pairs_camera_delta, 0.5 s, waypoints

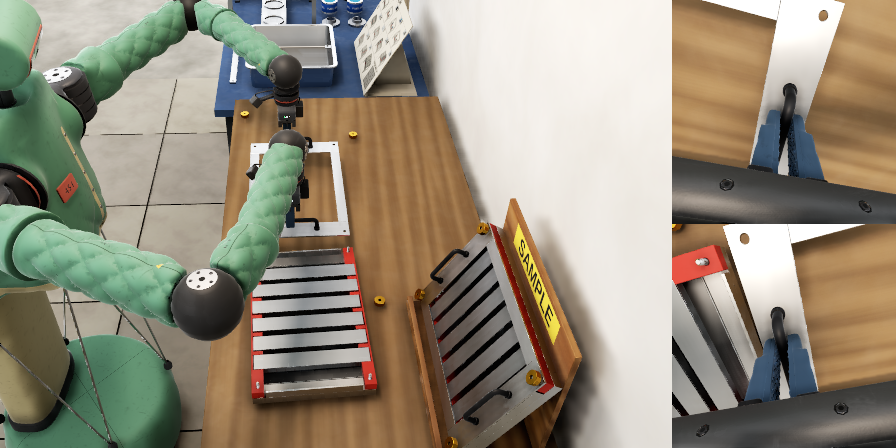R -110 -9 1617, -2 75 66, -7 -66 75, 10. L -136 -240 1879, -2 75 66, -8 -66 75, 10. Base. Camera 1154, 2 -75 -66

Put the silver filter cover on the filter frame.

R: position x=-2 y=+120 z=-145 rotation rx=-0.1 ry=-0.3 rz=-0.3 grip=-9 | L: position x=-7 y=+120 z=-145 rotation rx=-0.4 ry=+0.0 rz=-0.6 grip=-10 | base forward=+0 left=+0 turn_left=+0.0
